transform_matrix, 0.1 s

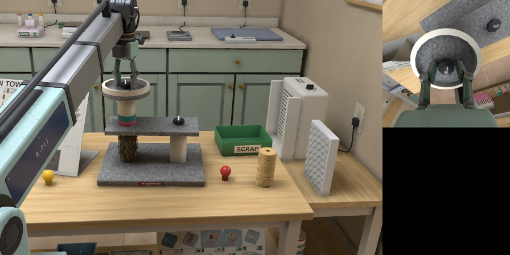R 799 -208 1018, 0 0 -100, -46 -89 0, 45. Base. Camera -460 -279 1405, 91 -10 -39, -10 -99 3
matrix: 0.886 -0.463 0.000 0.799 -0.463 -0.886 -0.003 -0.208 0.002 0.003 -1.000 1.018; gripper: 0.045
base: 0.000 0.000 0.000

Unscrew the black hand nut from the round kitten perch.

matrix: 0.721 -0.693 -0.001 0.799 -0.693 -0.721 -0.003 -0.208 0.002 0.003 -1.000 1.018
